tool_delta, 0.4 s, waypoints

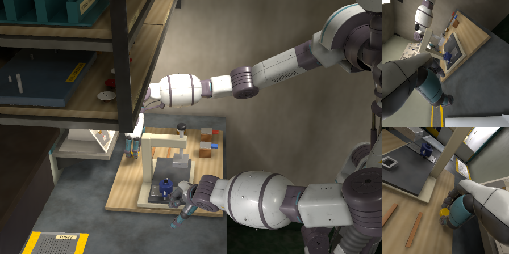R -215 1073 1571, -6 100 1, -24 0 -97, 25, tips 21 33 153, 31 78 155, 6 79 154. L -37 986 1093, -51 86 4, 11 10 -99, 43, tips 21 -15 153, 21 -102 155, 8 -55 93. Base. Camera 1137, 1 52 86, 100 -2 0

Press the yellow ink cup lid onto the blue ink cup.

R581499465501501526485t502523493i499484495m500492497 L500500500500500500501t500500500i500500500m500500500 B500500500
